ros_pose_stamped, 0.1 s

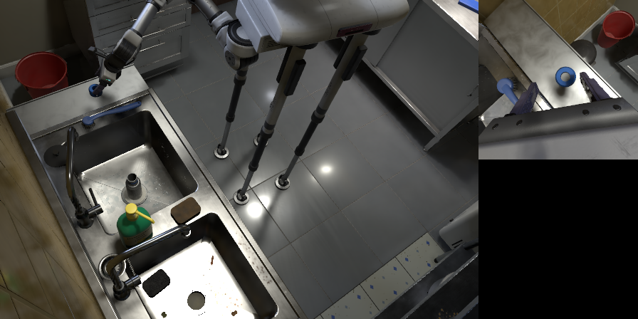R 759 -169 331, 51 -18 -84, -34 -94 -1, 82. Base. Camera 831 927 1629, -32 -40 -86, -91 39 15
pose: {position: {x: 0.7586, y: -0.1688, z: 0.3309}, orientation: {x: 0.945, y: -0.165, z: 0.280, w: 0.046}}
gripper: {position: 0.0817}
base: {forward: 0.0000, left: 0.0000, turn_left: 0.000}

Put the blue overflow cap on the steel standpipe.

pose: {position: {x: 0.7605, y: -0.1823, z: 0.3309}, orientation: {x: 0.945, y: -0.162, z: 0.279, w: 0.045}}
base: {forward: 0.0001, left: 0.0001, turn_left: 0.000}
